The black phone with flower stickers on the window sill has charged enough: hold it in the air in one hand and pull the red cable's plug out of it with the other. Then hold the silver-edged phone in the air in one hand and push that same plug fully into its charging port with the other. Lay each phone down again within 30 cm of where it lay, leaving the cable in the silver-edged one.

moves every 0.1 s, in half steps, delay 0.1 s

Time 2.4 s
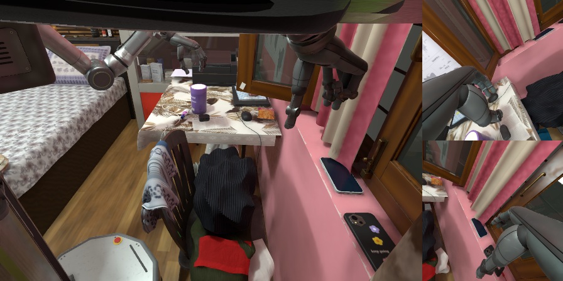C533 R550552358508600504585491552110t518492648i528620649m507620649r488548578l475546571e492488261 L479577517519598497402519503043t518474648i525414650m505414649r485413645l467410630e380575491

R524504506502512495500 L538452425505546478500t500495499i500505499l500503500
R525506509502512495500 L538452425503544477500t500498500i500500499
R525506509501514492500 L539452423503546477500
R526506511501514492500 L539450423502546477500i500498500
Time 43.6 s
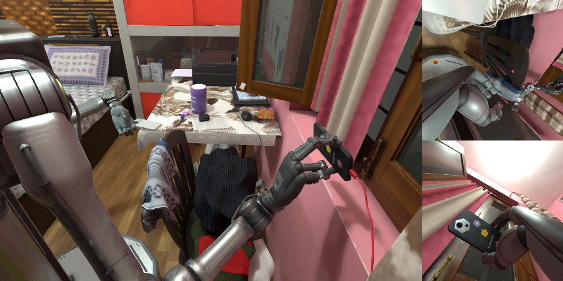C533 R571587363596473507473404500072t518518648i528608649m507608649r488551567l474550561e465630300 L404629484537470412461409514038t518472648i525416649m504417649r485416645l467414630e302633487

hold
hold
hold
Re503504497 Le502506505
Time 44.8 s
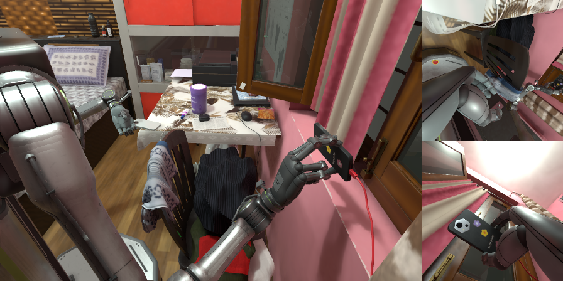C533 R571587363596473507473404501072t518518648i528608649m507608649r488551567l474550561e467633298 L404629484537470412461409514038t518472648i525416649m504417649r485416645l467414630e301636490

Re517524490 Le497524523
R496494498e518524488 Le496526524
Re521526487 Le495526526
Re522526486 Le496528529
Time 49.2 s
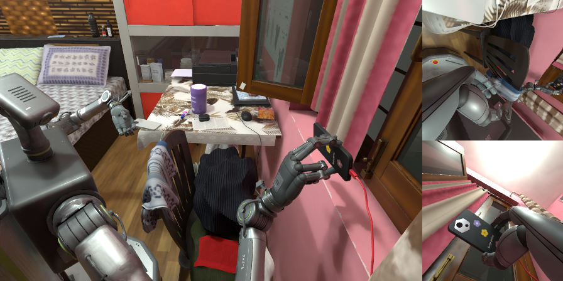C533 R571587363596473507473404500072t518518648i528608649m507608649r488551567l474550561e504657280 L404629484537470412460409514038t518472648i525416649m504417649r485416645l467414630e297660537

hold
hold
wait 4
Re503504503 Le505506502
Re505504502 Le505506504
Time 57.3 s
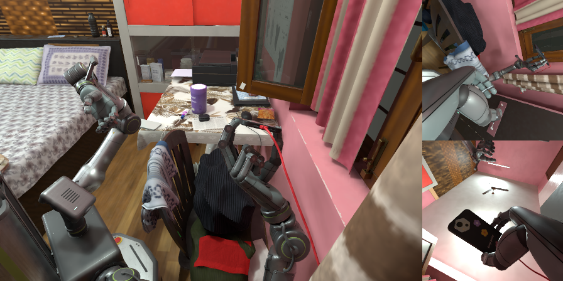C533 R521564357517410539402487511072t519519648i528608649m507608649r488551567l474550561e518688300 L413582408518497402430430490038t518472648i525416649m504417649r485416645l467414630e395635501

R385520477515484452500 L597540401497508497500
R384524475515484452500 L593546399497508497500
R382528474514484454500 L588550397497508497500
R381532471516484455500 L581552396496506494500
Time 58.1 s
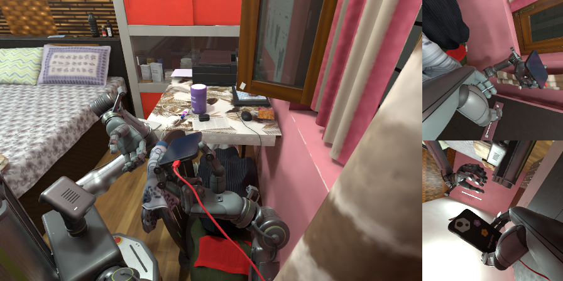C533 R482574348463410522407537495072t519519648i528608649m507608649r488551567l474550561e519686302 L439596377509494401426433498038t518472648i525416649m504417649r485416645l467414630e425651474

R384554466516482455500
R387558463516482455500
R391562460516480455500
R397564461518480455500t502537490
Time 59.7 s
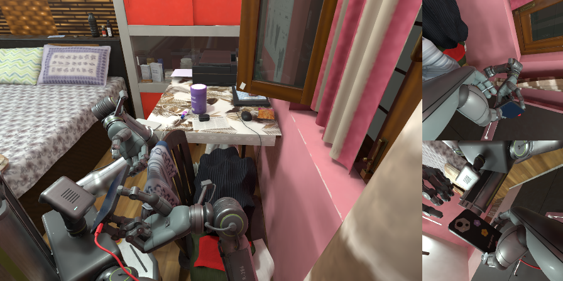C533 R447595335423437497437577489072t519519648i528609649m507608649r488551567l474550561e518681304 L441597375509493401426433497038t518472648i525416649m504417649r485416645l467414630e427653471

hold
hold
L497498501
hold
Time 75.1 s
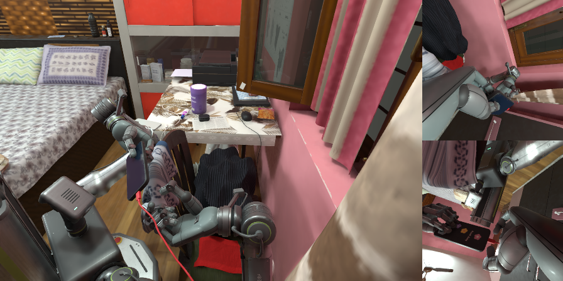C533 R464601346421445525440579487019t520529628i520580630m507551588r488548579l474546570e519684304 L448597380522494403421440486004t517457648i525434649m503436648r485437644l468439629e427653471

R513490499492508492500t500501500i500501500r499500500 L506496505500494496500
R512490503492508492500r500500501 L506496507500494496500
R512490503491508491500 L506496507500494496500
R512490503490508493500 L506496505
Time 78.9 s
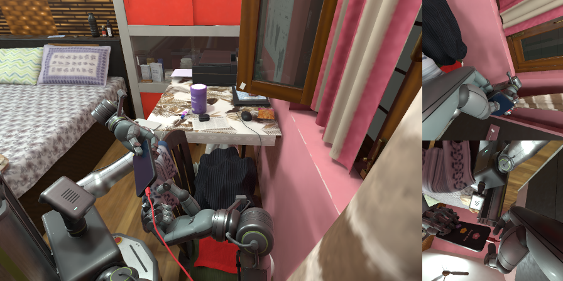C533 R462598347426446540438577488010t520536627i521575629m507552587r488548578l474546570e515680297 L451596382528494404420443480004t518456648i525434649m506435648r485437644l468439629e428654470

R488492503t500497502i499504502m500500502r500500502l500500502
Rt500498501
hold
Rl501500501
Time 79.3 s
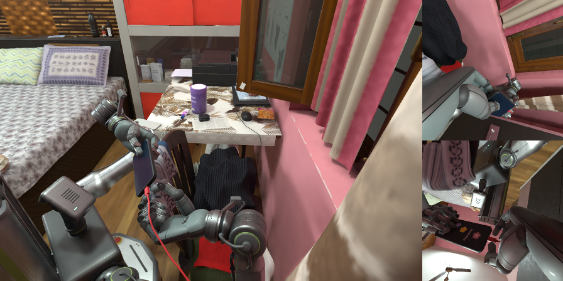C533 R460597347428445541436576489009t521536628i521576629m508552588r488548579l474546571e514680295 L451596382528494404420443480004t518456648i525433649m506435649r485437644l468439629e428654471

R497498501
Lt505464484i499521490m499512494
hold
hold
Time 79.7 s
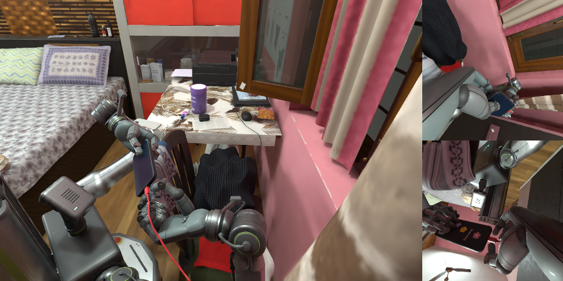C533 R460597347428445541436576489011t520535628i521576630m508552588r488548579l475546572e514680295 L451596382528494404420443480004t518456648i526434649m506435649r485437644l468439629e428654471

Rl500501500
Li495519492
Rl500501499
hold
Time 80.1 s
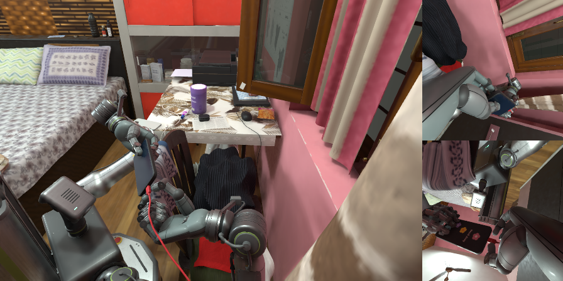C533 R460597347428445541436576489011t520535628i521576630m508552588r488548579l475547571e514680295 L451596382528494404420443480004t518457648i529435649m504435648r485436645l468439629e428654470

Rl501500499
hold
Rl500499500 Li495520491
Rl500499500
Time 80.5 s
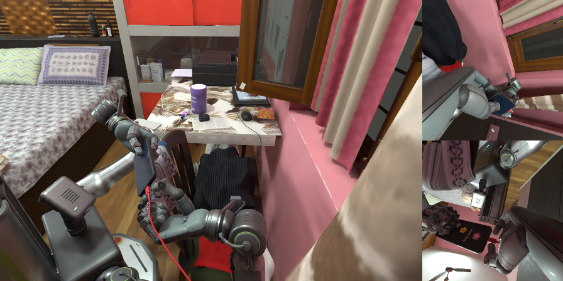C533 R460597347428445541436576489011t520535628i521576630m508552588r488548579l475547570e514680295 L451596382528494404420443480004t518457648i529435649m504435648r485436645l468439629e428654470

hold
hold
Rl500500501
hold
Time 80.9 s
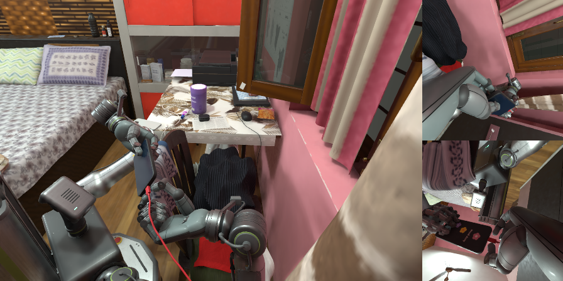C533 R460597347428445541436576489011t520535628i521576630m508552588r488548579l475546571e514680295 L451596382528494404420443480004t518457648i529435649m504435648r485436645l468439629e428654470

hold
Rl501500500 Li494521490m501513494
Rt500503500i500497500
Rt500505500i501495500
R496496500499502502500i501495500 Lt506464484i501521491r501504499
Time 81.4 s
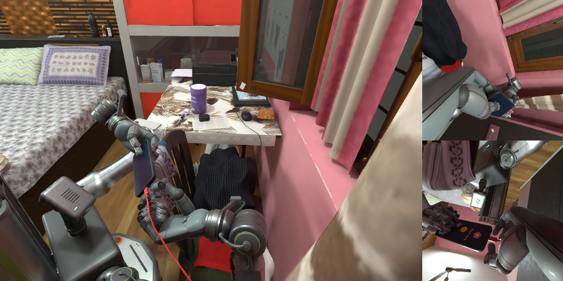C533 R460597347428445541436576489010t520536628i521576630m508552588r488548579l475546571e514680295 L451596382528494404420443480004t517457648i522434649m504436648r485437644l468439629e428654470

R496496498497502501500i501495500
R496494498i500498500
R496496498497500501500t500501500i500500499
Rt500503500
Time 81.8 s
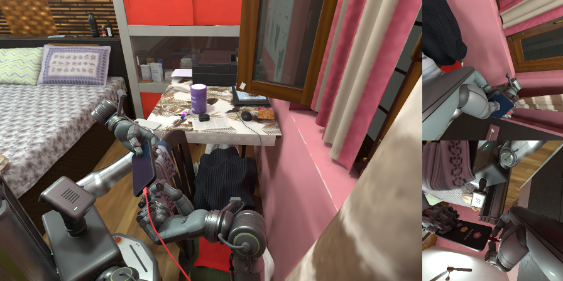C533 R460597347428445542435575489003t521540628i522571630m508552588r488548579l475546571e513680294 L451596382528493404420443480004t518457648i522433649m503437648r486439644l468439629e428654470

Rt500504500i500501500
R497496501t500504500
Rt500504499
Rt500504500 Lt504465484i502522490
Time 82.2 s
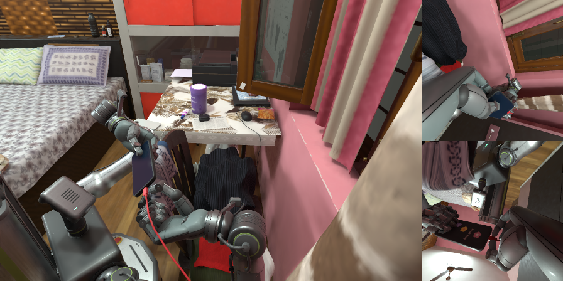C533 R460597347428444542435575488000t521544628i522572630m508552588r488548579l475546571e513680294 L451596382528493404420443480004t518456648i522433649m503437648r486439644l468439629e428654470

hold
Rt500503500
Rt500499500i500499500
Rt501504497i501494497m500500499r500500498l500500499
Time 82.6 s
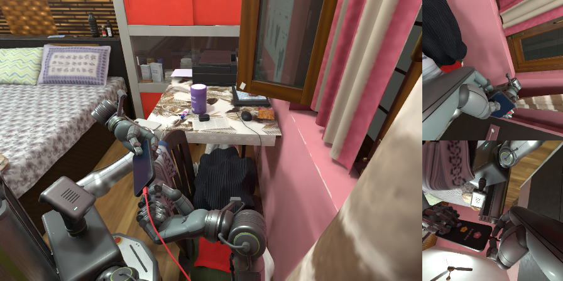C533 R460596347428444542435575488000t521547628i522572630m508552588r488548579l475546571e513680295 L451596382528494404420443480004t519457648i527434649m504437648r486439644l468439629e428654470

Rt501509495i501489495m500500496r500500496l500500497
Rt501509495i501491495m500500497r500500497l500500498
Rt501503497i501495497m500500499r500500499
Rt500495499i500500499m500500502r500500502l500500502
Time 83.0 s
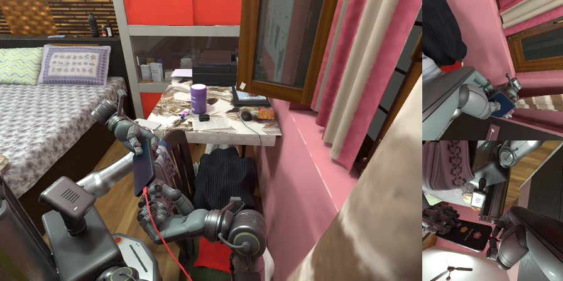C533 R460596347428444542435575488000t520546628i521571630m508552585r488548576l475546569e513680295 L451596382528494404420443480004t519457648i527434649m504437648r486439644l468439629e428654470

Rt500491500i500503500m500500503
Rt500491501r500500502l500500502
Rt500495501 Lt502464484r500504498
Rl500500501
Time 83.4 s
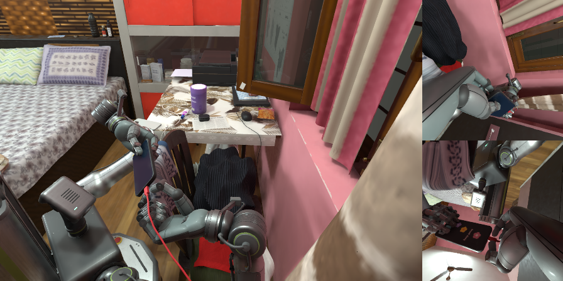C533 R460596347428444542435575488006t521539628i521573630m508552588r488548578l475546571e513680295 L451596382528494404420443480004t519457648i527434649m504437648r486438644l468439629e428654470

hold
hold
R496496498
R495494498l501500500
R493492497
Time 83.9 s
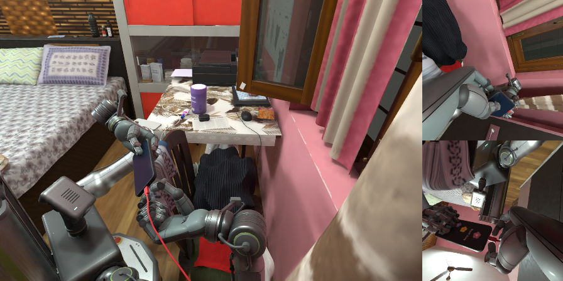C533 R460596347428444542435575488008t521537628i521574630m508552588r488548579l475546571e513680295 L451596382528494404420443480004t519457648i527434649m504437648r485439644l468439629e428654470

R492492499
R494492499
hold
hold
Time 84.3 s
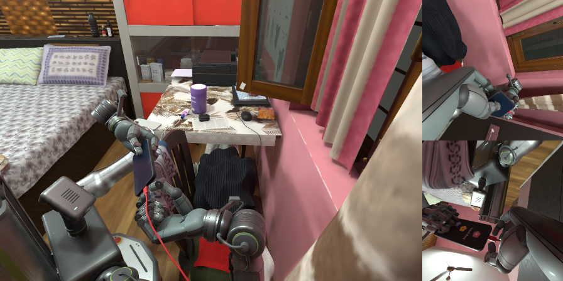C533 R459595347428444542435575488008t521537628i521574630m508552588r488548579l475546571e513679295 L451596382528493404420443480004t519457648i527434649m504437648r485439644l468439629e428654470

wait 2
Lt501464484
Rt500501500i500499500
R496496498t500504500i500495500
R495494498t500505500
Ri500495500
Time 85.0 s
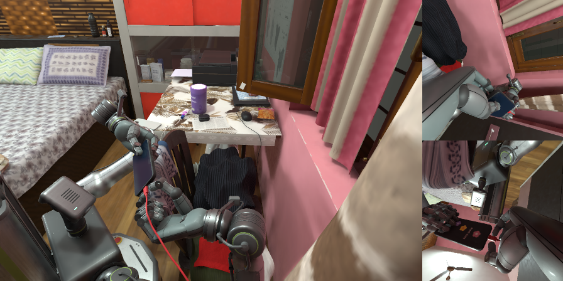C533 R459595347428444542435575488006t521539628i521573630m508552588r488548579l475546571e514679296 L451596382528493404420443480004t519457648i527434649m504437648r485439644l468439629e428654470

Rt500503500i500500499
Rt500498500i500499500
Rt501505497i502493497m500500499r500500499l500500499
Rt502513492i503485492m500500496r500500496l500500497
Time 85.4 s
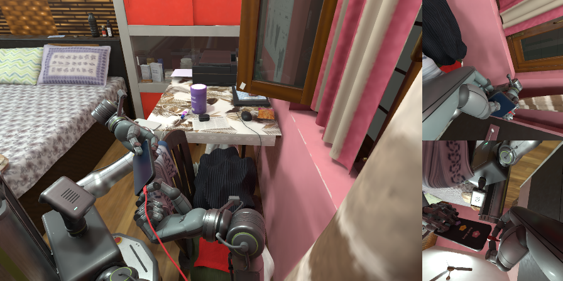C533 R459595346428444542435575488001t521542628i521571630m508552588r488548579l475546571e514679296 L451596382528493404420443480004t519457648i527434649m504437649r485439644l468439629e428654470

Rt502521488i504479487
Rt502520489m500500496r500500496l501500497
Rm500500496r500500497l501501497
R498498499500502500500m500500496r500500497
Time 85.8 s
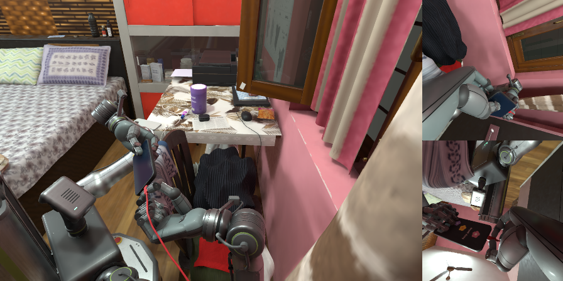C533 R459595346428444542435575488000t521544627i522568629m508552584r488548575l475546568e514679296 L451596382528493404420443480004t519457648i527434649m504437649r485439644l468439629e428654470

Rm500500496r500500497l500500497
Rm500500496r500501497l500500497 Lt500465484i496522489m502512493r501505498
hold
Rm500501497r499500498l500500498
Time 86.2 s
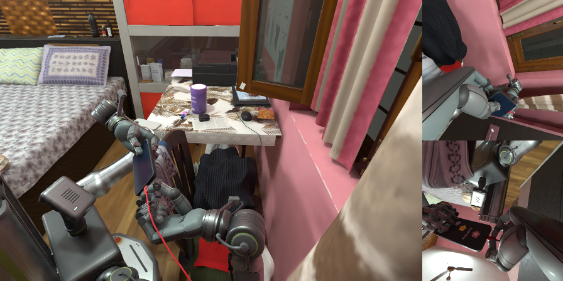C533 R459595346429444542435575488000t521544627i522568630m508552579r489548571l475547564e513679295 L451596382528493404420443480004t519457648i528435649m504437649r485439644l468439629e428654470

Rt502517490i503482489m500500499l500500499 Lt500463484i492521489m501510495
Rt501508496i501491495m500500505r500500502l500499502
Rt500499500i500501499m500499511r500500505l500499504
Rt499495501i499504500m500500511l500499508 Lt502462483i497520490m500509495
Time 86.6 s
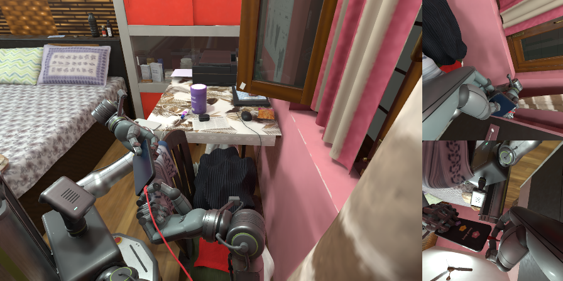C533 R459595346428445542435575488000t521544627i522568630m508552577r488548570l475547563e513679296 L451596382528493404420443481004t517458648i526436649m505437648r485439644l468439629e428654470

Rt499495501i499505500m500498505l500501506 Li499519491
Rm500501502r500500502l500501505 Li500518492
Rt500499500r500500502l501500503 Lt504463484i502518493m501510495
Rr500500502 Li499520492
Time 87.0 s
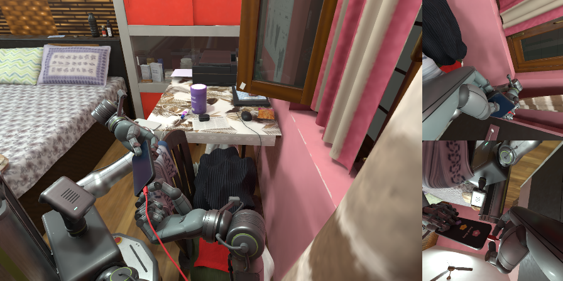C533 R459595346429444543435575489005t521539628i521573630m508551587r488548575l474547571e513679295 L451596382528493404420443480004t516458648i525435649m504437648r485439644l468439629e428654470

R497496503i500499500r500500502
R495496506r500500502
R494496508 Li496520490r501505497
R494496508i500499500
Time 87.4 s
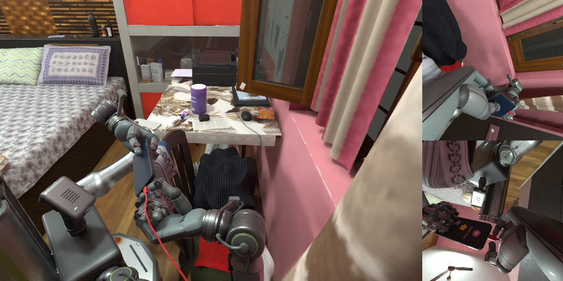C533 R459595346429444543435575489006t521539628i521574630m508552588r488547577l475546573e513679296 L451596382528493404420443480004t517459649i528436649m505437648r485439644l468439629e428654471

Lt504462483i494520489m501509495
Rm499500501l500501499 Li491520489
Li493519490r500506497
Lt507461483i500517493m500508496
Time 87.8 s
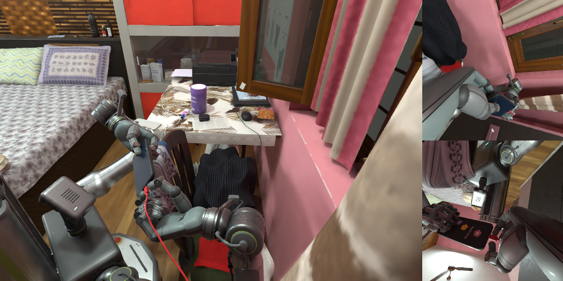C533 R459595347429444543435575489006t521539628i521573630m508552588r488548578l475546572e514679297 L451596382528493404420443480004t515459649i524436648m506437648r486439644l468439629e428654471

Lt506462483i498518492
Rm500500501l500499499 Lt506462483i496519490
Ri500499499r499501501
Rt500502500r500500501
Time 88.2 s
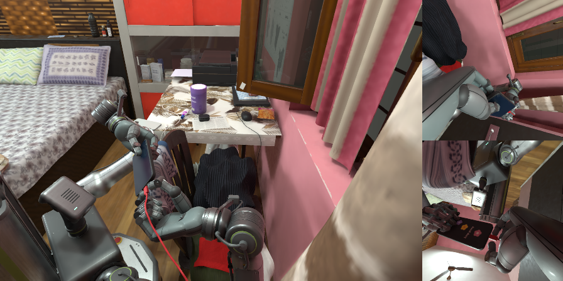C533 R459595347429444543435575489006t521539628i521573630m507552588r488548578l475547571e514679297 L451596382528493404420443480004t516459648i526436649m505437648r485439643l468439629e428654471

Rt500504500i500499500
Rt500504500
Rt500504500
Rt500503500
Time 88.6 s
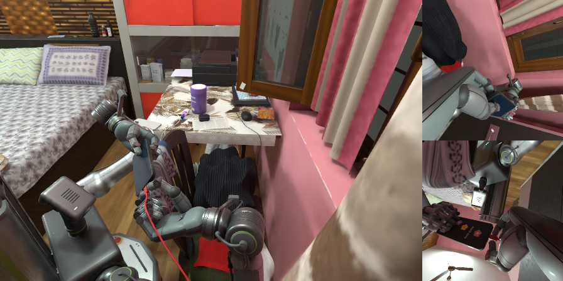C533 R459595347429444543435575489002t521542628i521573630m507552588r488548579l474546571e514679297 L451596382528493404420443480004t517459649i528436648m505437648r485439643l468439629e428654471

Rt500503500
Rt500503500 Lt507462483i496520491
Rt500500499i500496499r500500499
Rt501509494i502488494m500500497r500501497l500501498
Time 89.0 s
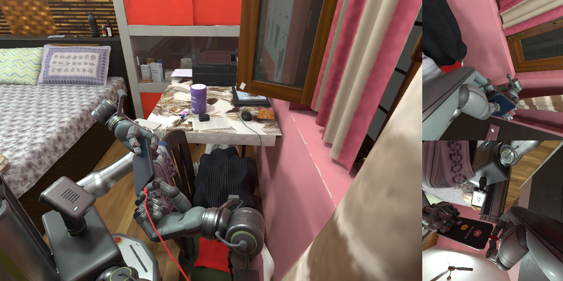C533 R459595347429444543435575489000t521545628i521573630m507552588r488548579l474546571e514679297 L451596382528493404420443480004t517459649i527436648m505437648r485439643l468439629e428654471

Rt502516490i504481490m500500496r500500496l501501497
Rt503519489i504480488m500500496l501501497 Lt508462483i498520491m500509496
Rm500500496r500500497l501501497
Rm500500496r500500497l501501497
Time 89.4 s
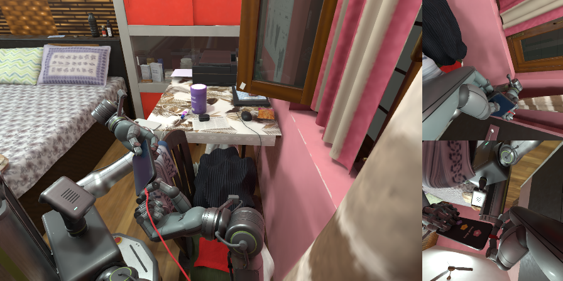C533 R459595347429444543435575489000t522546626i525570629m507552585r489548575l475547568e514679297 L451596382529493404420443480004t517458648i525435649m505437648r485439643l468439629e428654471

Rm500500496r500500497
Rm500500496r500500497l500500497
Rm500500496r499501497
hold
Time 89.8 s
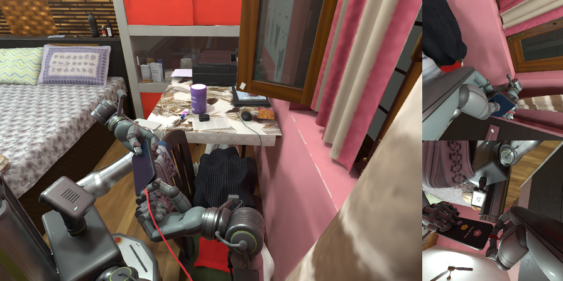C533 R459595347429444543435575488000t522547626i523570629m507552580r489548572l475548565e514679297 L451596382529493404420443480004t517458648i525435649m505437648r485440643l468439629e428654471

Rm500500497r500501497l500501498
hold
Rm500501498l500501498
R496498498r499501498
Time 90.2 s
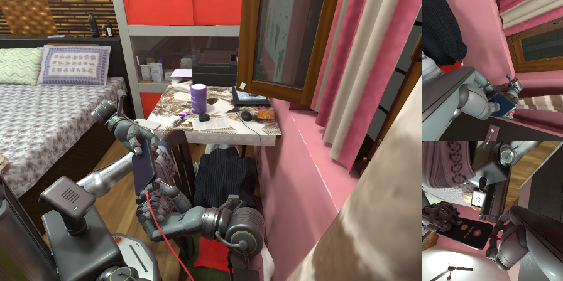C533 R459595347429444543435575489000t522547626i523570629m507552576r489549569l475549562e514679297 L451596382529493404420443480004t517458648i525435649m505437648r485440643l468439629e428654471

R497498497
R500498491
R501498487r500502499
R503498484
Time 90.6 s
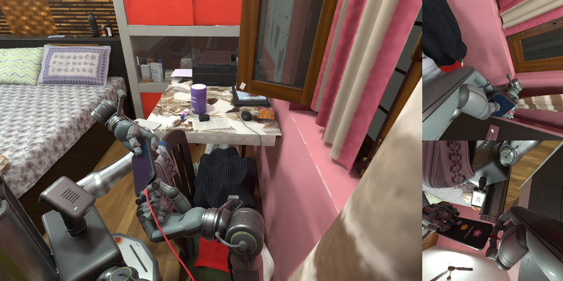C533 R459595347429444543435575489000t522547626i523570629m507553575r488550567l474549561e514679296 L451596382529493404420443480004t517458648i525435649m505437648r485440643l468439629e428654470

R504498480 Li499520491m501510495r501504498
R506498476
R507498475
R507498475 Li496522490m501509495
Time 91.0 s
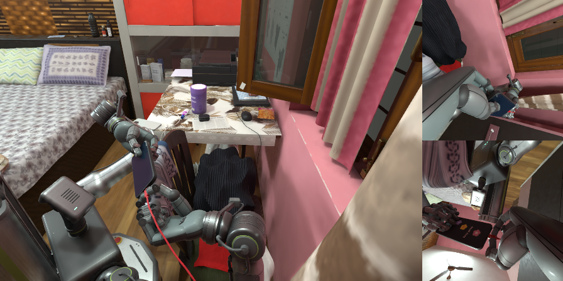C533 R459595345429444543435575489000t522547627i523570630m507553575r488551567l474549561e512679294 L451596380528493404420443480004t518458649i528435649m505437649r485439643l468439629e428654469

R506498481
R504498482 Li497521490r501502499
R503498484 L497498501500500500500i503517493
R501498487 Li504516494m500507497r500498502
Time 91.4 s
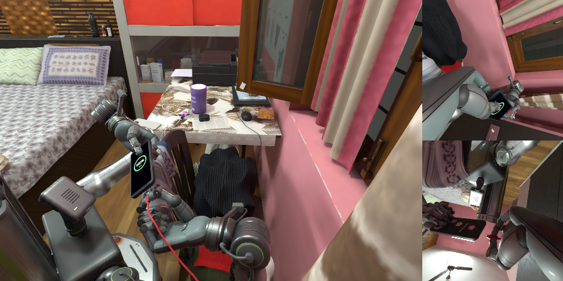C533 R461595341429444543435575489000t521547627i523570629m507553575r488551567l474549561e510679290 L451596382528494404420443480004t519458648i519435649m506438647r486443641l468439629e428654471

hold
Lt504463483i501520492
Lt504464484i500521491r500503499
hold
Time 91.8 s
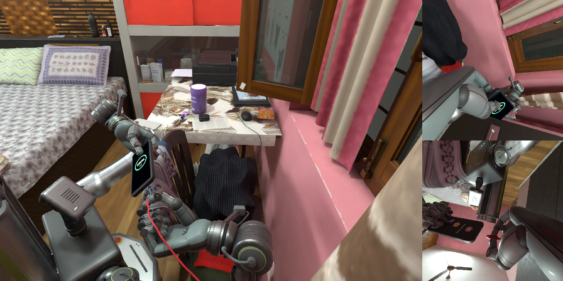C533 R461595339429444543435575489000t521547627i523570629m507553575r488551567l474549561e509678288 L451596382528494404420443480004t520456648i523433650m506436648r486440644l468439629e428654471

hold
hold
Lt503465484i503520492r500502499
hold
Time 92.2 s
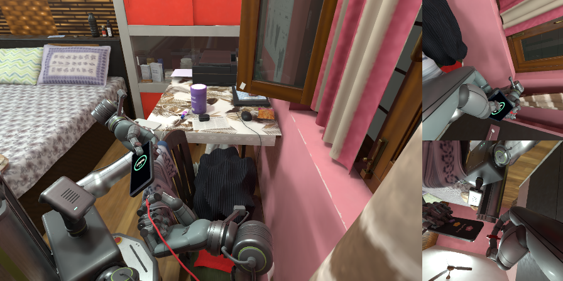C533 R461595339429444543435575489000t521547627i523570629m507553575r488551567l474549561e509678288 L451596382528494404420443480004t519456648i521433649m505437648r486442643l468439629e428654471

hold
Lt502465484i498522490r501504498
hold
hold
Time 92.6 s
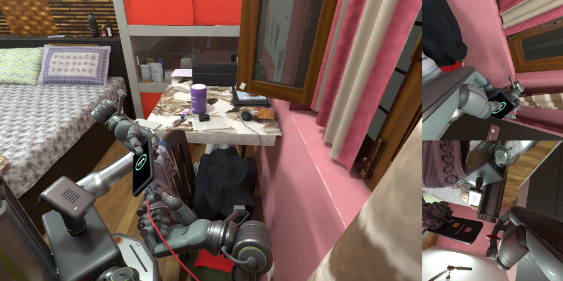C533 R461595339429444543435575489000t521547627i523570629m507553575r488551567l474549561e509678288 L451596382528494404420443480004t520457648i526433650m506436649r485440643l468439629e428654471

hold
Lt501465484i499521491
hold
hold
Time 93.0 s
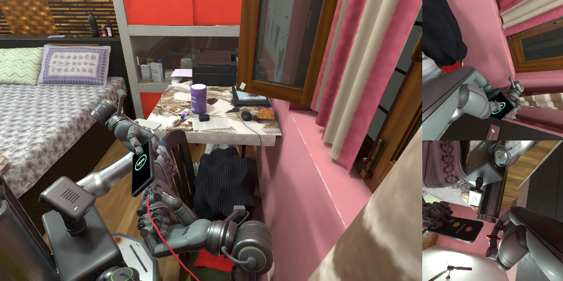C533 R461595339429444543435575489000t521547627i523570629m507553575r488551567l474549561e509678288 L451596382528494404420443480004t520456648i523433649m505437648r486441643l468439629e428654471

Lt501465484i502520491
hold
hold
Lt500465484i499521491m500508497r501504498
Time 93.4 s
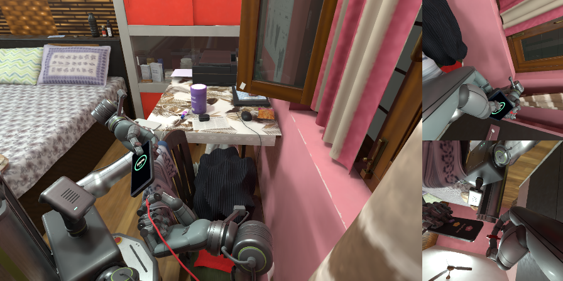C533 R461595339429444543435575489000t521547627i523570629m507553575r488551567l474549561e509678288 L451596382528494404420443480004t520456648i524433649m505437648r486441643l468439629e428654471

hold
hold
hold
hold
